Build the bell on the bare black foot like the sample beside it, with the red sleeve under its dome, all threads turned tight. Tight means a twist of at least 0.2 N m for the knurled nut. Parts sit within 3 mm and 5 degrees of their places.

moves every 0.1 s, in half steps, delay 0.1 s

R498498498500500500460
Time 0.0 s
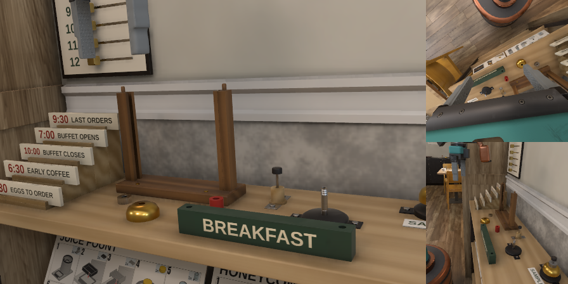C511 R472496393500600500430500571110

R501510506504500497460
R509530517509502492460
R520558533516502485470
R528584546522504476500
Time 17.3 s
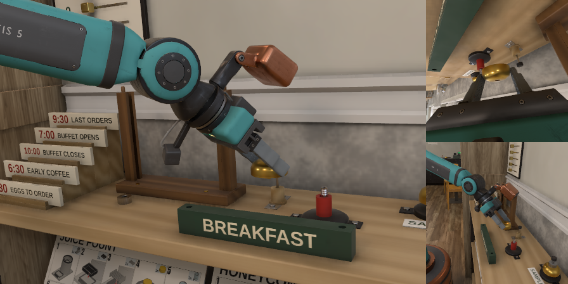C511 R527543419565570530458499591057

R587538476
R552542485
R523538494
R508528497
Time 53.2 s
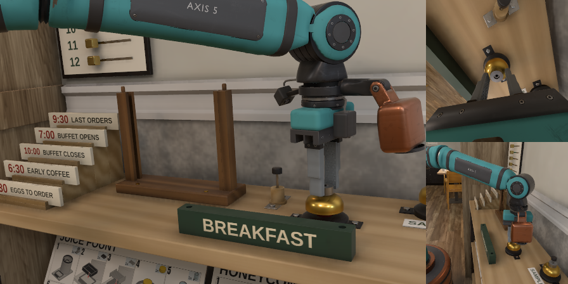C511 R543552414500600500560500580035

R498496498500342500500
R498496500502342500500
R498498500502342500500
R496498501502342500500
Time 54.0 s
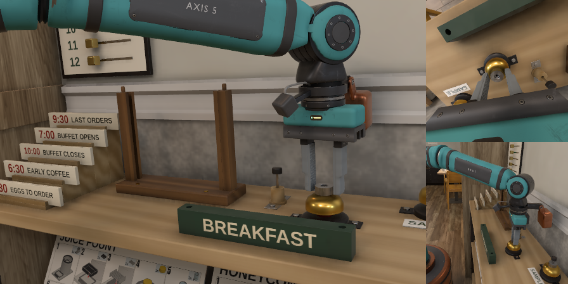C511 R543552414500600500415500552035

R498496498500342500500
R498498498500342500500
R498498500500342502500
R498498500500342502500
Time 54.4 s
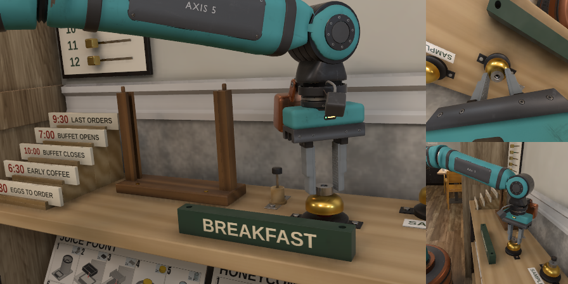C511 R543552414501600500404501472035

R498496500500342500500
R498496500500342500500
R496496501500342500500
R496498501500350500500
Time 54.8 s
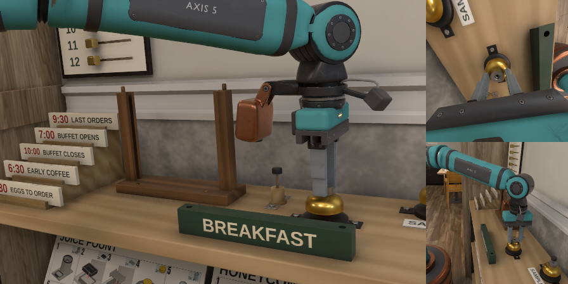C511 R543552414500600500456500410035

R498498500500388500500
hold
R498496498498472500500
hold
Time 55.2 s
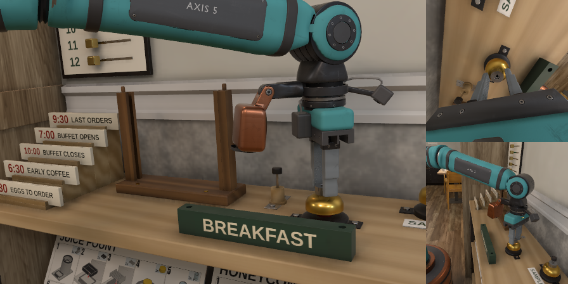C511 R543552414500600501513501401035

hold
hold
R496498501500546498465
R496498501502592498500
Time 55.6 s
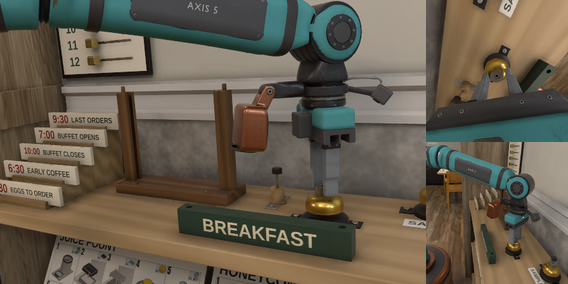C511 R543552414500600500515500401035

R496498501502634498500
R496498501502652500500
R496498501502658500500
R496498501502658500500
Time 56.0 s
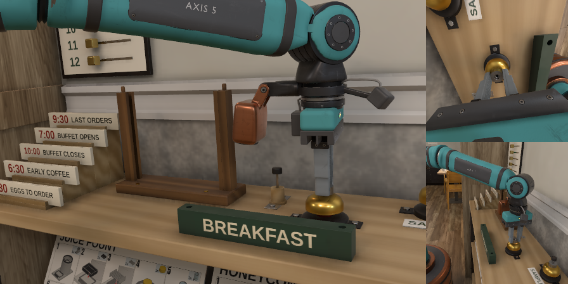C511 R543552414500600500452500412025

R496498501502658500500
R498498500502658500500
R498498500502658500500
R498498500500658500500
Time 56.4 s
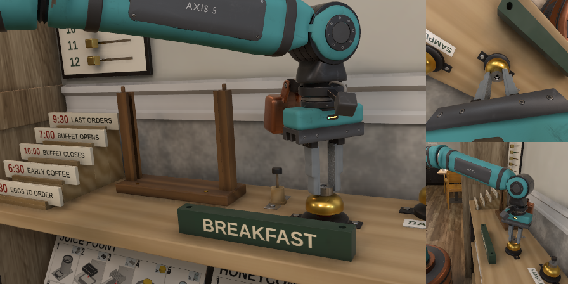C511 R543552414500600500403500477025

R498498500500658500500
R498498500500658500500
R498498502500660498500
R498498502500660498500
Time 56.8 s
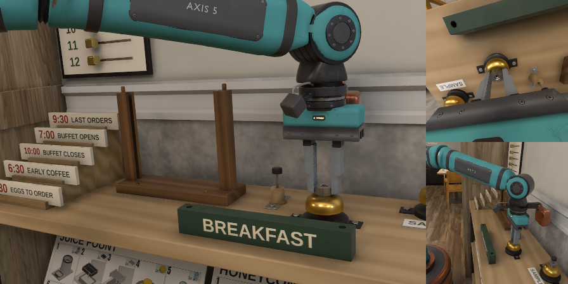C511 R543552414500600500418500557025

R498498500500658498500
R498498500500658498500
R498498500500658498500
R498498500500658498500
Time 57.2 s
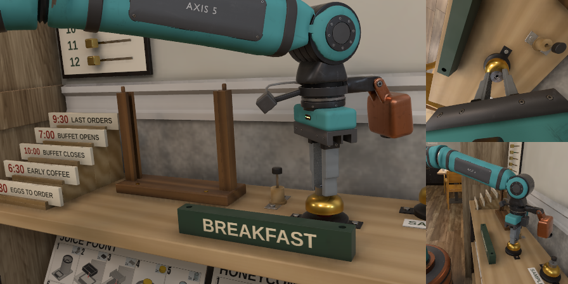C511 R543552414500600500487500599025

R498498500500658498500
R498498500500658500500
R498498500500658500500
R498498500500658500500
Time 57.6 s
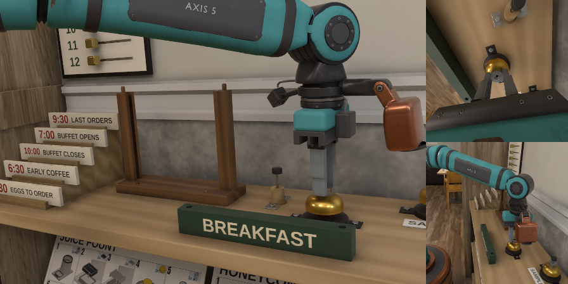C511 R543552414500600500565500576025

R498498500500658500500
R498498500500660500500
R498498500500660500500
R498498500500660500500
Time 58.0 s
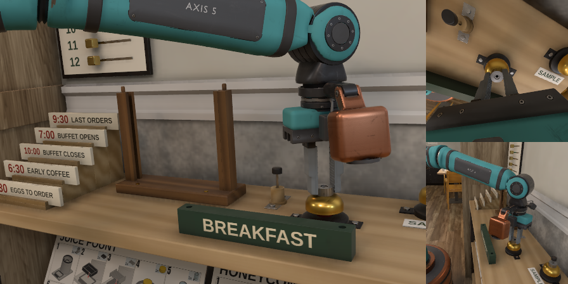C511 R543552414500600500600500503025

R498498500500658500500
R498498500500650500500
R498498500500612500500
hold
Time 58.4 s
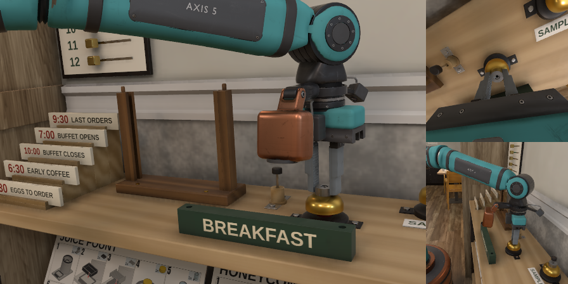C511 R543552414500600500570500429025

hold
hold
hold
hold
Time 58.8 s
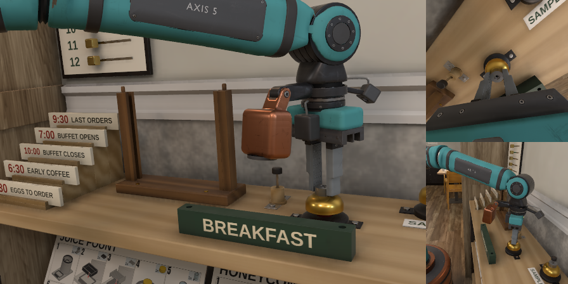C511 R543553414500600500555500417025

R498496500500454500510
R498496500500408500500
R496496501500366500500
R496496499500350498500
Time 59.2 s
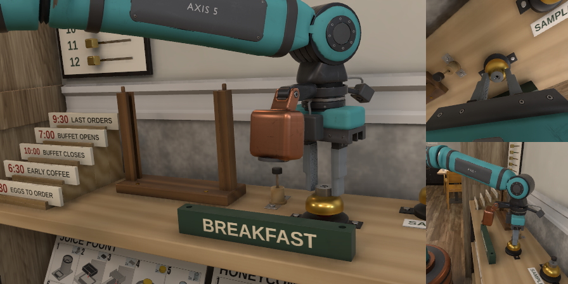C511 R543552414500600500574500433035

R496498499500344498500
R498498498500342498500
R498498500500342500500
R498496500500342500500
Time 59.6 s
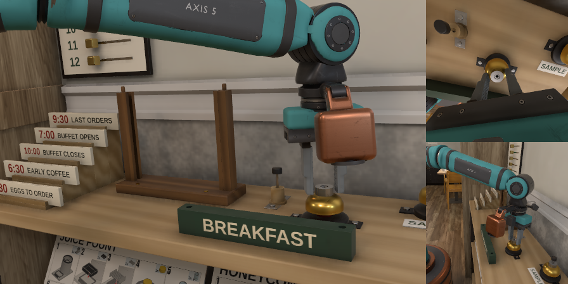C511 R543553414500600500600500508035

R498496500500342500500
R496496501500342498500
R496496501500342498500
R496498501500342498500
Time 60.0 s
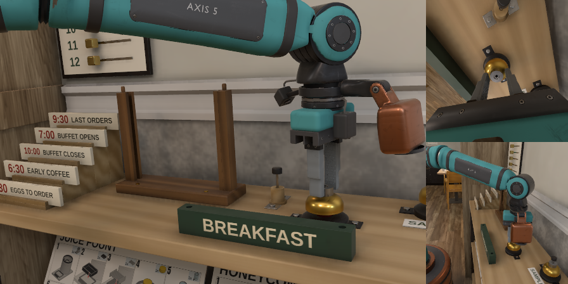C511 R543552414500600500561500579035

R498496498500342500500
R498498498500342500500
R498496498500342500500
R498498500500342500500
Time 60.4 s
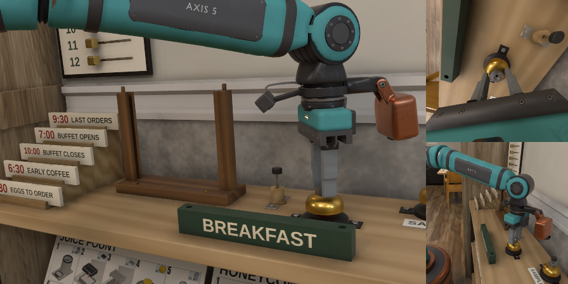C511 R543552414500600500482500598035

R498496500500342500500
R498498500500342500500
R498496500500342500500
R496496499500342500500
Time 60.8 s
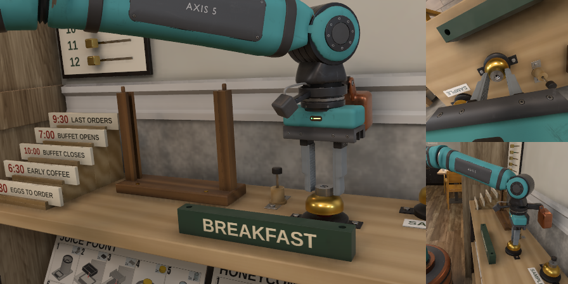C511 R543553414500600500415501553035

R498496500500342500500
R498498500500342500500
R498498500500342500500
R498498500500342500500
